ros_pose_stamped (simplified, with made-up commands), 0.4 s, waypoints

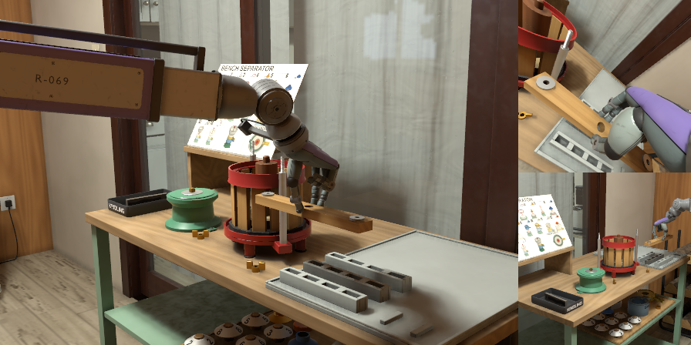R 691 -113 174, -1 -1 -100, 100 8 -1, 31, tips 15 22 122, 24 68 123, 6 67 123, -8 28 65, -17 31 57. Base. Camera -13 -948 456, 56 80 -20, 82 -58 -2
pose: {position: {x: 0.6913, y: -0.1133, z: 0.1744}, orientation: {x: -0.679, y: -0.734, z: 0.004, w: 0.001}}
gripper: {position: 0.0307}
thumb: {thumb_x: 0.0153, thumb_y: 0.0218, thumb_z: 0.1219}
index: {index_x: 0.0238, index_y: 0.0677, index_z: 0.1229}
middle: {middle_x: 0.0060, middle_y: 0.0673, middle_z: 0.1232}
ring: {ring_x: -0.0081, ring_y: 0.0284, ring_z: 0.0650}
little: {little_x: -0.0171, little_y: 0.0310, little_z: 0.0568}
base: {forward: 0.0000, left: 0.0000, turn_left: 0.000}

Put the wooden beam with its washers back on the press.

pose: {position: {x: 0.7157, y: -0.0484, z: 0.2764}, orientation: {x: -0.714, y: -0.700, z: 0.003, w: 0.002}}
gripper: {position: 0.0160}
thumb: {thumb_x: 0.0171, thumb_y: 0.0432, thumb_z: 0.1153}
index: {index_x: 0.0219, index_y: 0.0580, index_z: 0.1202}
middle: {middle_x: 0.0054, middle_y: 0.0554, middle_z: 0.1187}
ring: {ring_x: -0.0082, ring_y: 0.0284, ring_z: 0.0638}
little: {little_x: -0.0167, little_y: 0.0311, little_z: 0.0575}
